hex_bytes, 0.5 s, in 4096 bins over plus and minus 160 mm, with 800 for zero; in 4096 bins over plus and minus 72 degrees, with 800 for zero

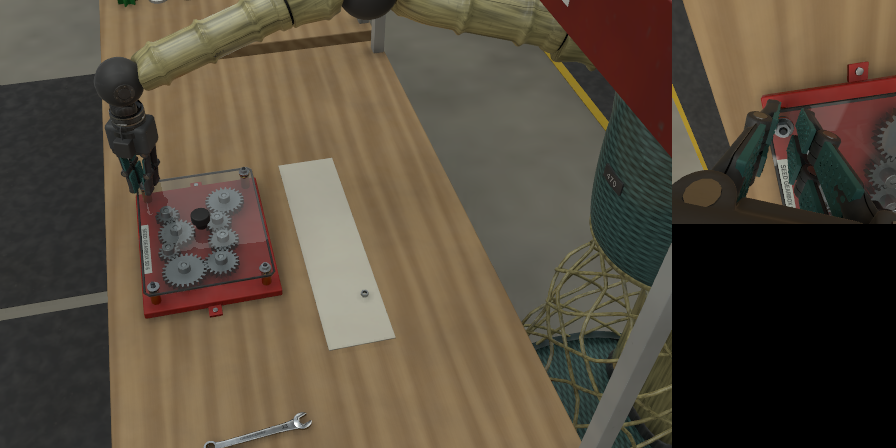R -379 1016 1141, 1 100 -1, 98 -2 -21, 20. Base. Camera 1090, 0 71 71, 100 0 0

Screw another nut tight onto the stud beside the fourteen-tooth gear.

7F78037F67FA8021B9D2C800800800
